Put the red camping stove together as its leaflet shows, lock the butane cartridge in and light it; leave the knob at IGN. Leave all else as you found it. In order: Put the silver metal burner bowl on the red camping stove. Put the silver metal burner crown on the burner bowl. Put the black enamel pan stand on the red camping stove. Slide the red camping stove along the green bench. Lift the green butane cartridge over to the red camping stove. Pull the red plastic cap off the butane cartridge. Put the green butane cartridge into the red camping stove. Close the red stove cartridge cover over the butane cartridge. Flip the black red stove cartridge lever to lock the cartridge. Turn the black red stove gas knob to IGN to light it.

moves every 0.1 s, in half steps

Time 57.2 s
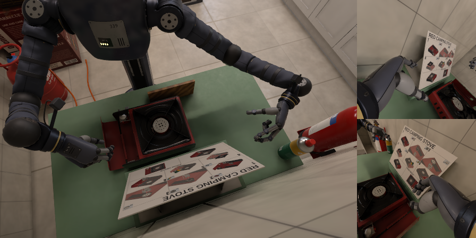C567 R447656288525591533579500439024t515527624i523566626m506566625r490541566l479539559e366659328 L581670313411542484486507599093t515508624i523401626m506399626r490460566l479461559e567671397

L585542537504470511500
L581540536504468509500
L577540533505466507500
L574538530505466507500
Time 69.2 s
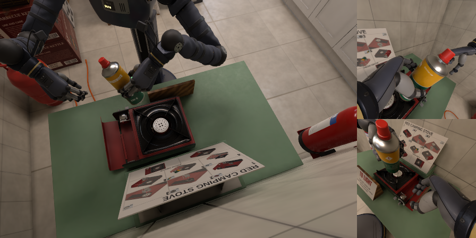C567 R415656341532591525560500420024t515527624i523566626m506566625r490541566l479539559e348659400 L459647341426568505515510598059t514495625i523420625m506421625r490457556l478458551e549671397

R498490498500502500500t500487500i500513500m500513501 L478526486504492511500
R497476495498506500500m500512500 L469536480505488515500
R498454489496510501500 L460548476506484520500
R503436484496512501500 L457554471507484526500
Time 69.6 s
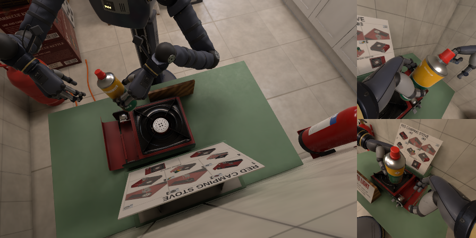C567 R415649338533592521556499417049t515515624i523579626m506579625r490541566l479539559e348656399 L451656336418558500505507600059t514495625i523420625m506421625r490457556l478458551e543680399

R519424477496516499500 L457558469509486528500
R534420470496518499500 L461554470507486528500
R555430468498518500500e533434464 L468546476505488525500
R569446470502516500500e535432468 L476536479504492523500
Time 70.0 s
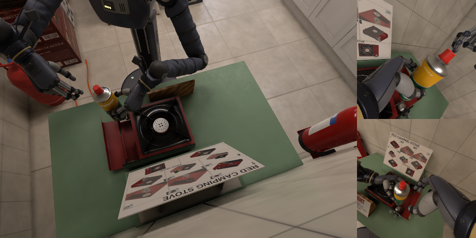C567 R424634332536592516545498411050t515514624i523579626m506579625r490541566l479539559e354644392 L443667330409540495495501600059t514495625i523420625m506421625r490457556l478458551e532692407

R570468475502514500500e542452473 L482524486503494517500t504455491
R565484480502512498500e545470478 L489512492502496511500
R549496487502508498500 L496504497
R530502493502506500500 Lt505454490
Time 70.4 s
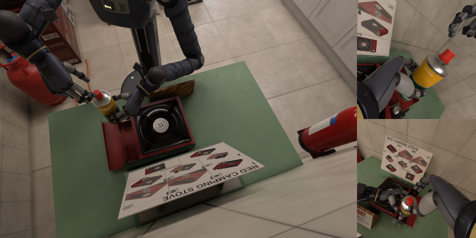C567 R437631328537592516538500408050t515514624i523579626m506579625r490541566l479539559e363636387 L441669328406534493493500600059t514495625i523420625m506421625r490457556l478458551e528695410

R515502499
R504500501
hold
L500498500
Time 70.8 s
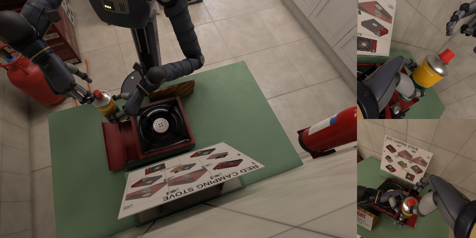C567 R438631328537592515537500407050t515514624i523579626m506579625r490541566l479539559e364636387 L441669328406534493493500600059t514495625i523420625m506421625r490457556l478458551e528695410

Rt500505500i500496500m500496500
R500504502i500495500m500495500
R500508502i500498500m500499500
R499516504t501515498i500493499m500494499r500500498l500501499
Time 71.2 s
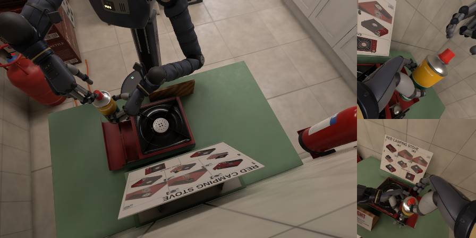C567 R438632328537592515538500407041t515519624i523575626m506576625r490541566l479539559e364637387 L441669328406534493493500600059t514495625i523420625m506421625r490457556l478458551e528695410

R501522504t500504500i500497500m500498500r500499500l500501500
R501528504t501511498i500493499m500493499r500500498l500501499
R499530504t500493501i500503500m500502501r500500501l500500501
R499526504
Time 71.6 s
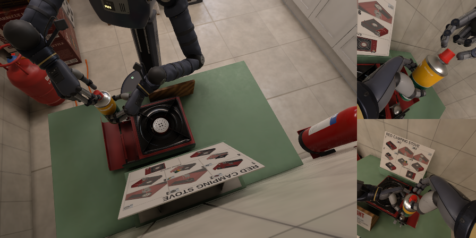C567 R438638328537592515538500407032t516525624i523572625m506572625r490540565l478539559e363641388 L441669328406534493493500600059t514495625i523420625m506421625r490457556l478458551e528695410

R500520502t499492501
R502512502r500500501
R502508502l501500500
hold
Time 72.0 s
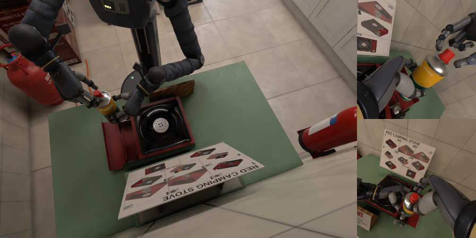C567 R438641329537592515537500407039t515520624i523574625m506574625r490540566l479539560e362643389 L441669328406534493493500600059t514495625i523420625m506421625r490457556l478458551e528695410

hold
Rt500504500i500497500m500495500
Rt500512500i500489500m500488500
Rt500512500i500489500m500487500
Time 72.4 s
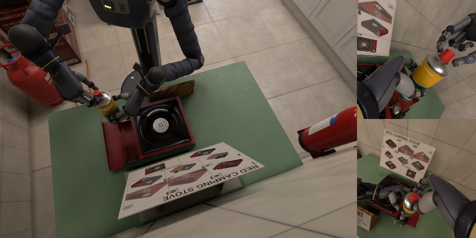C567 R438641329537592515538500407031t515524624i523570625m506569626r490540566l479539559e362643389 L441669328406534493493500600059t514495625i523420625m506421625r490457556l478458551e528695410

Rt500511500i500489500m500488500
Rt500498500i500496500m500499499
Rt500502499i501500500m500497498
Rt502519494i499494498m499490496r500500498l500500499
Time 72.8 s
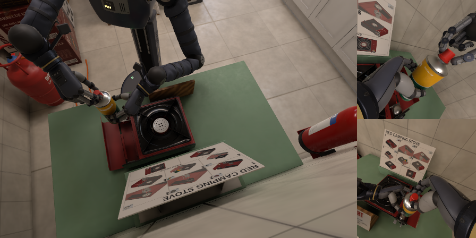C567 R438641329537592515538500407020t515528625i524563625m506563626r490540566l479539559e362643389 L441669328406534493493500600059t514495625i523420625m506421625r490457556l478458551e528695410

Rt504535485i498485494m499483492r500500497l500500497
Rt505543477i496479491m499477488r500500497
R500496500t505541478m499477488r500500497l501500497
R500490500t505540479r500500497
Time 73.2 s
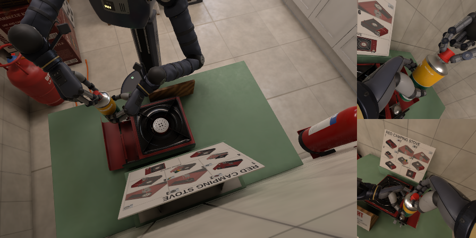C567 R438641328537592515538500407015t514532624i521561625m502562625r490540562l479539556e362643388 L441669328406534493493500600059t516495625i523420625m505421625r490457556l478458551e528695410

R500480502r500500497l501501498
R500472502m502477488r500500497l500500498
R500470502
R498472500t503540479i499479491r500501497l500500498
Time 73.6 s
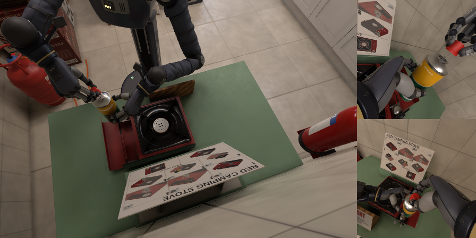C567 R438635329537592515538500407015t516532624i522562625m506562626r490540559l479540554e363640388 L441669328406534493493500600059t515495625i523420625m506421625r490457556l478458551e528695410

R498478500
R500486502
Rt503539480i498480492m498477488r499501499l500501499
hold
